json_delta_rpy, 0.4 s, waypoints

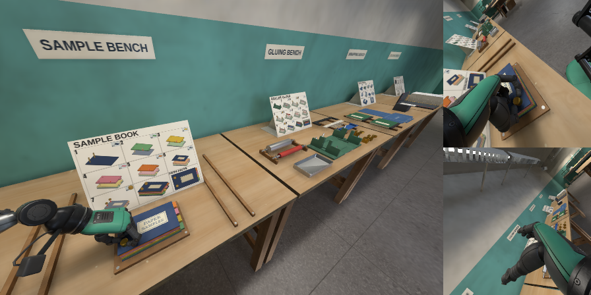R 202 -319 1459, 90 44 8, 41 -89 20, 96, tips 15 -12 123, 21 106 124, 4 106 125, -13 107 122, -28 104 102. L 390 244 866, 1 -1 -100, -35 94 -1, 3, tips 7 -34 107, 29 -59 108, 6 -45 69, -10 -41 62, -21 -40 56. Base. Camera 139 -9 1337, 85 -9 -53, -10 -100 1

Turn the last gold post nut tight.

{"right": {"position": {"x": 0.4, "y": 0.1, "z": 0.0}}, "left": {"position": {"x": 0.3, "y": 0.1, "z": -0.4}, "grip": 0.11, "thumb": {"thumb_x": 11.7, "thumb_y": 5.1, "thumb_z": -0.5}, "index": {"index_x": -10.7, "index_y": -6.4, "index_z": -0.5}, "middle": {"middle_x": 0.0, "middle_y": 0.0, "middle_z": -0.7}, "ring": {"ring_x": -0.1, "ring_y": 0.0, "ring_z": -0.7}, "little": {"little_x": -0.4, "little_y": -0.1, "little_z": -0.8}}, "base": {"forward": -0.1, "left": 0.0, "turn_left": 0.0}}
